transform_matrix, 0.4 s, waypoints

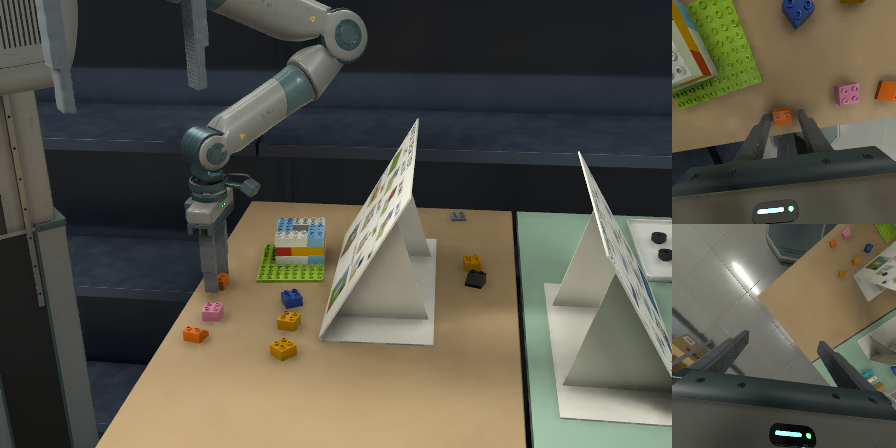R 713 -5 1376, 0 0 -100, 0 100 0, 128. L 176 318 839, -1 0 -100, 70 -71 0, 52. Base. Camera 1545 -321 1604, -76 51 -40, 56 83 -2
right matrix: -1.000 0.001 -0.002 0.713 0.001 1.000 -0.002 -0.005 0.002 -0.002 -1.000 1.376; gripper: 0.128
left matrix: 0.715 0.699 -0.005 0.176 0.699 -0.715 0.000 0.318 -0.004 -0.003 -1.000 0.839; gripper: 0.052
base: 0.000 0.000 0.000

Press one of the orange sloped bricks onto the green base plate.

right matrix: -1.000 0.001 -0.001 0.713 0.001 1.000 -0.001 -0.005 0.001 -0.001 -1.000 1.376
left matrix: 0.715 0.699 0.002 0.176 0.699 -0.715 0.001 0.318 0.002 0.001 -1.000 0.839; gripper: 0.000
